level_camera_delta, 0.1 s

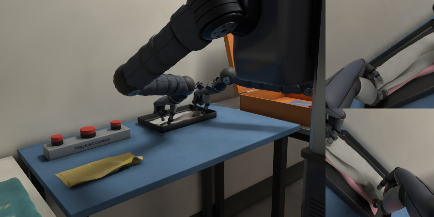R 144 405 1416, -14 97 19, -71 -23 67, 12, tips 15 28 124, 15 66 125, 6 44 74, -10 40 66, -21 39 60. L -9 407 1302, -13 97 18, 62 22 -75, 12, tips 15 -28 125, 15 -66 125, 6 -44 75, -10 -40 66, -21 -39 60. Base. Camera 441, -1 26 96, 100 6 0

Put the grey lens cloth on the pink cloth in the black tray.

R501497499500500500509t500494500i500505500m500500499r500500499l500501499 L500497499500500500508t500506500i500494500m500500500r500500499l500500499 B500500500
